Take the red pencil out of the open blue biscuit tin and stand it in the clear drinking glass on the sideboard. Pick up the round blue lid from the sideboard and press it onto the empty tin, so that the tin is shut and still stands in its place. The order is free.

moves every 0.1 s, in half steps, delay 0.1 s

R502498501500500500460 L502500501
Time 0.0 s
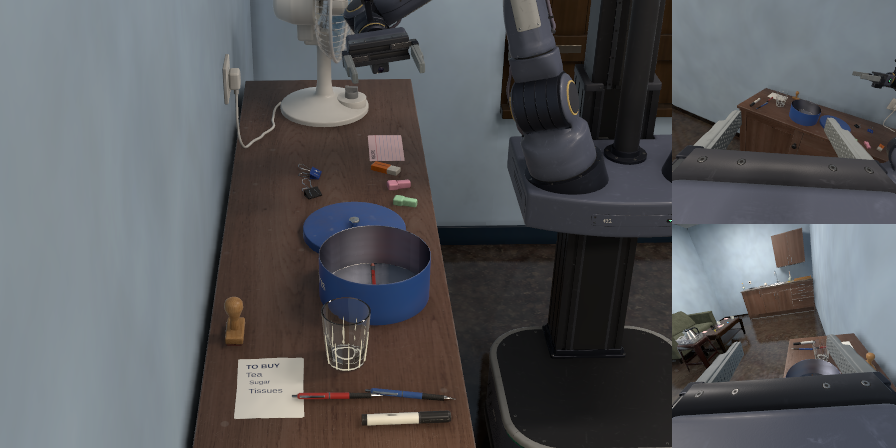C530 R522692713515507401401510486110e580646775 L663692671406513467466491593110e731647758

R501502498502500501460
R499508493506500501460
R499520481515500501500
R497530471523500503460
R496542461531502505460
R496550457536502505460
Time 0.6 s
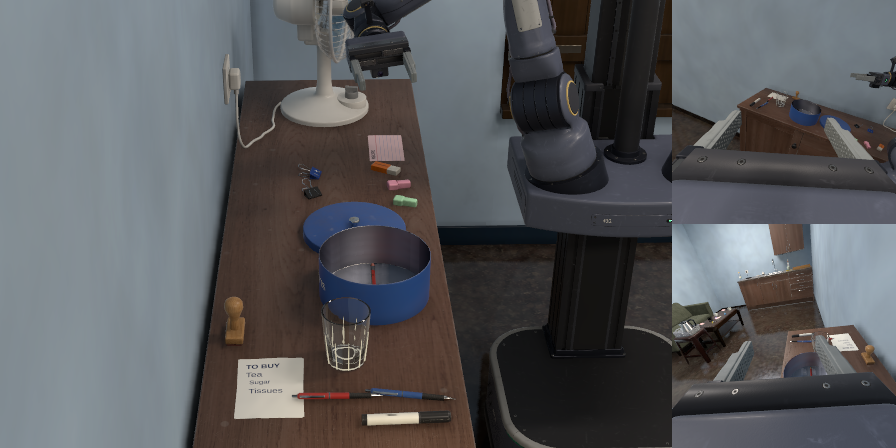C530 R521697709515519403401510487067e580646774 L663692671407513467466491593110e731647758

R496554452540502506500
R494554452541500504500
R493552453541500504500
R494552456540502506500
R495554454540502506500
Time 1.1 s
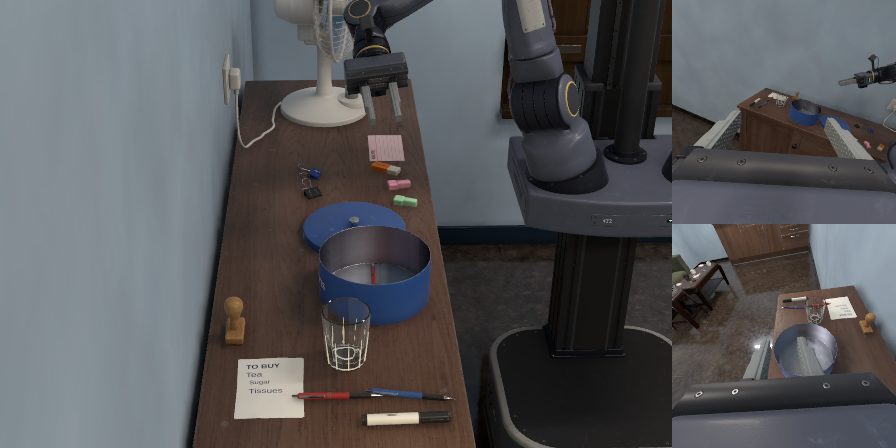C530 R520709697513549414401510490034e579646770 L663692671407513467466491593110e731647758

R494552456540502506500
R494552456540502506500
R494550456540500506500
R494550456540500506500
R494550456540502506500
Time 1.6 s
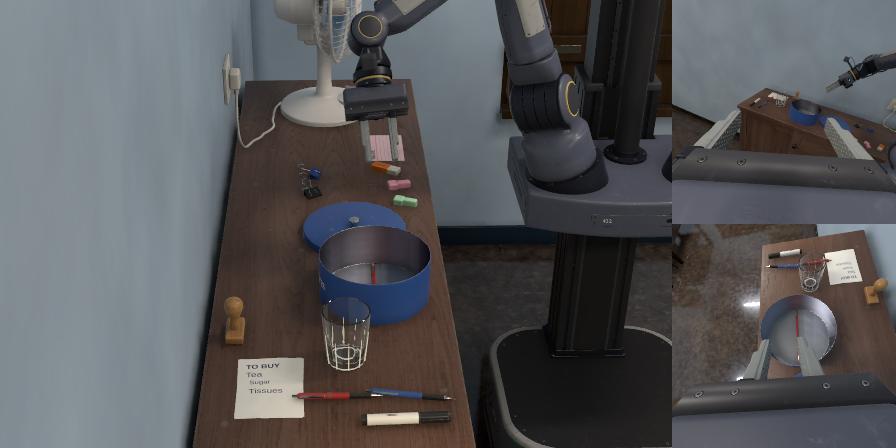C530 R518725684509579440400507495034e572647757 L663692671407513467466491593110e731647758

R495548459540502506500
R494546460540500506500
R495548459540500506500
R495548459540502506500
R493550458540502506500 L501498503
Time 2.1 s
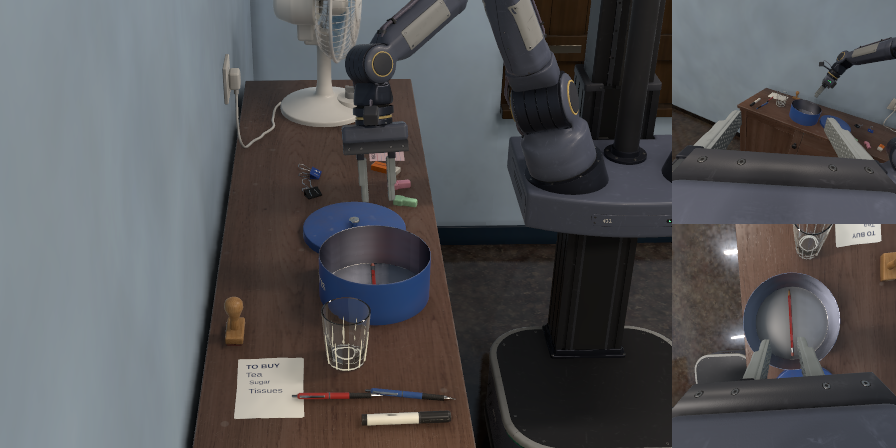C530 R516738673505596472400504497034e567652736 L663692671407513467466491593110e731647758

R492554455540502506500
R493564458536500505500
R496574461529500504500
R496572473520500504500
R500570484512500502500
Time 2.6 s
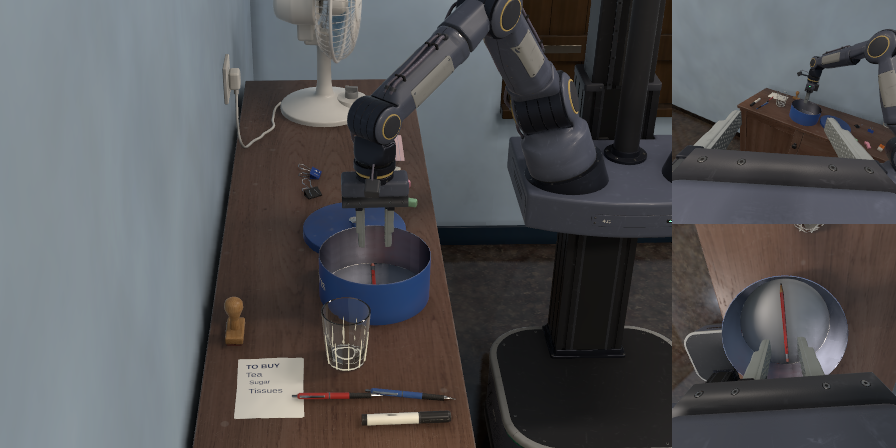C530 R514754662501600503400501499034e565667710 L663692671407513467466491593110e731647758

R499556493
R500538500
R501520503
hold
hold
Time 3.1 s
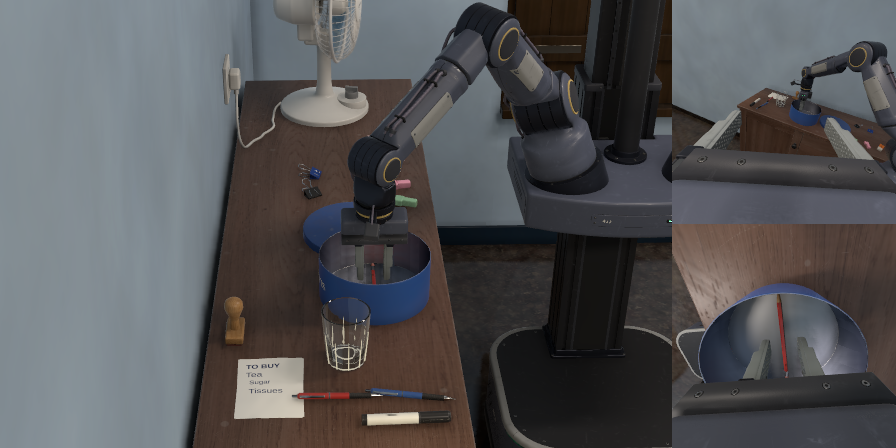C530 R514765660500600507400500499034e563671706 L663692671407513467466491593110e731647759

hold
R502498501
hold
R504496502
hold
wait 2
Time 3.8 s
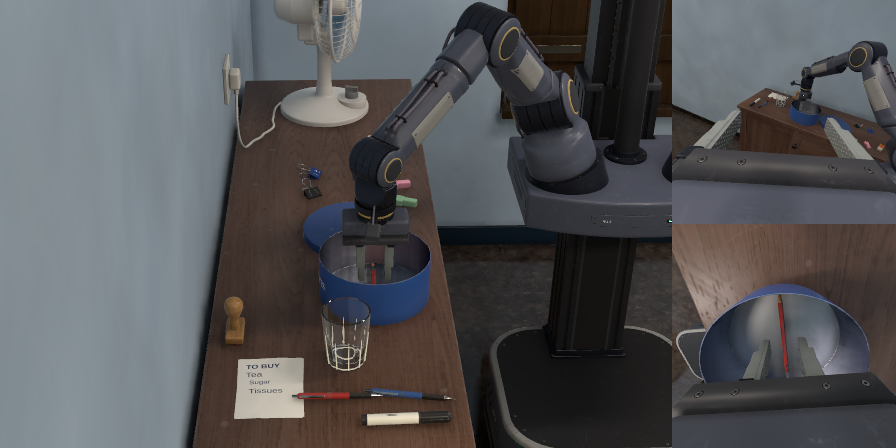C530 R514765660500600507400500499034e564671706 L663692671406513467466491593110e731647758

R502508501
R502518501
R502532501
R502540501
R502540501
R502534501
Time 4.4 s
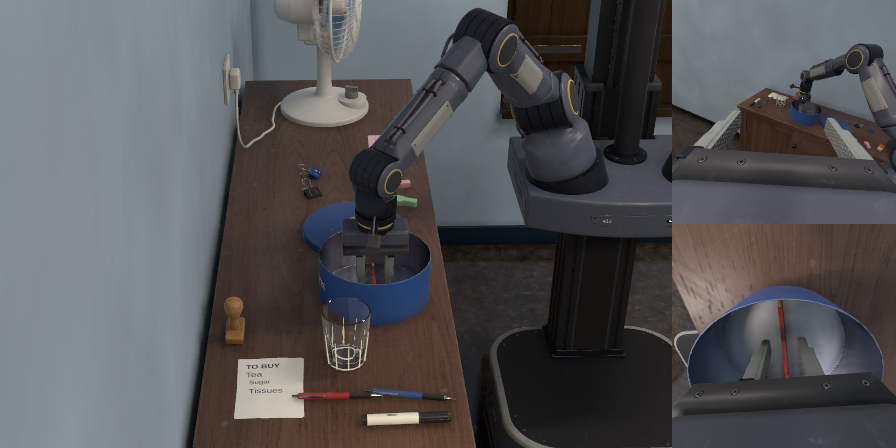C530 R515771660500600507400500499034e563673704 L663692671407513467466491593110e731647758

R502522501
R502512501
hold
hold
hold
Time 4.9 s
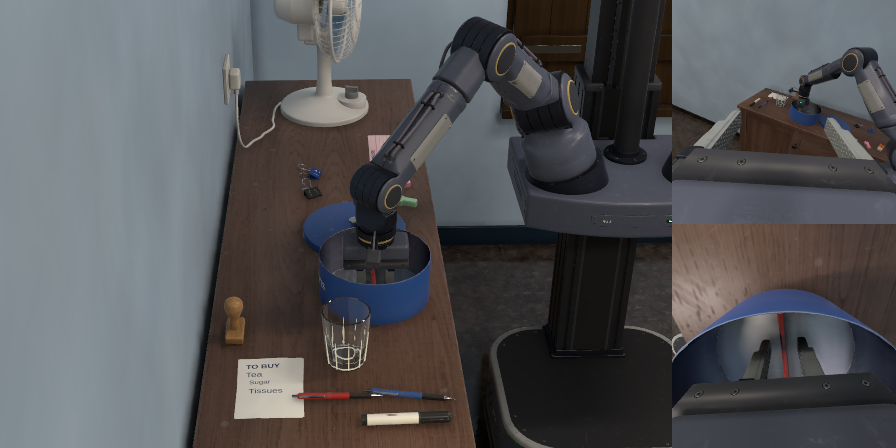C530 R515777660500600507400500499034e562676702 L663692671407513467466491593110e731647759

R501498503500500500466
hold
hold
hold
hold
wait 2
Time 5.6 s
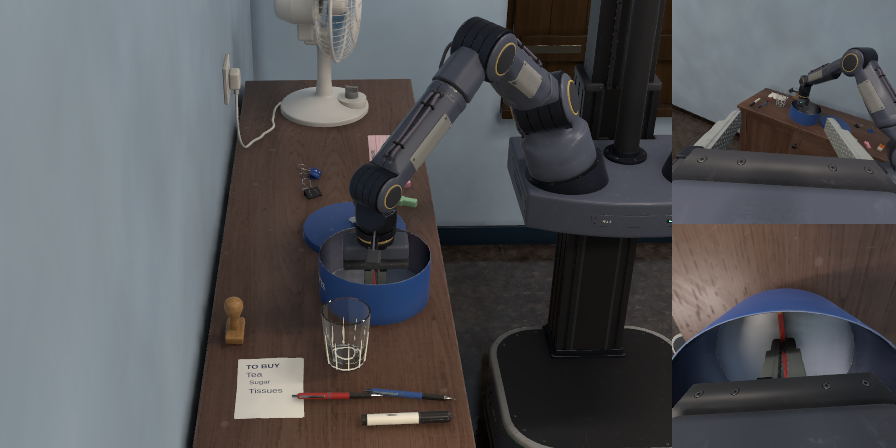C530 R515777660500600507400500499006e562676702 L663692671407513467466491593110e731647758

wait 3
R500490500
R500480500
R502462501
R501442503
R501418503
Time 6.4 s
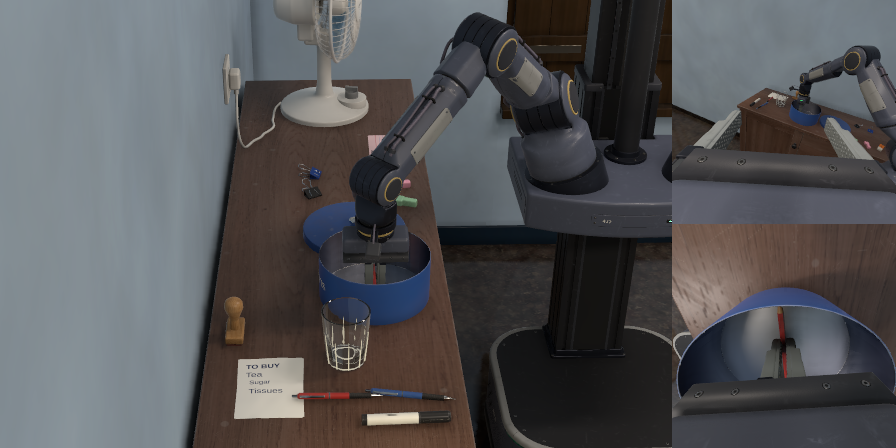C530 R515772660500600507400500499006e562675703 L663692671407513467466491593110e731647758

R502406501
R499404493496500500500
R497410485491500500500
R494426469482500500500
R490444454475502500500
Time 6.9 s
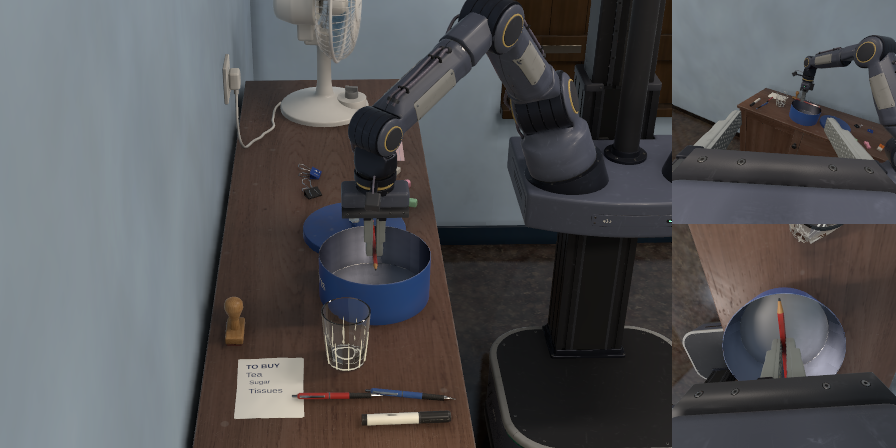C530 R514748656500600500400500499006e565666711 L663692671406513467466491593110e731647758

R486460441468502501500
R486468433463500501500
R485470431459500501500
R484468432459502501500
R484468432459502501500
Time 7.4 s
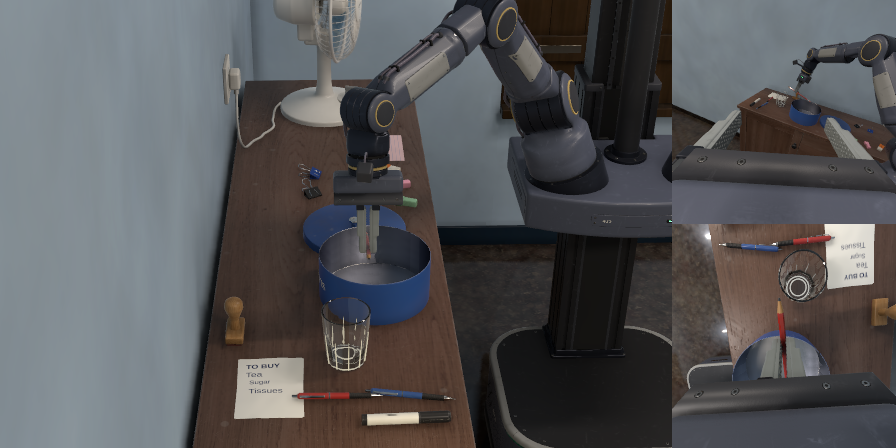C530 R510739640500595469400500500006e562666714 L663692671406513467466491593110e731647758

R485468431459502501500
R484468432459502501500
R486468433459502501500
R486466433459502501500
R486466433461502502500
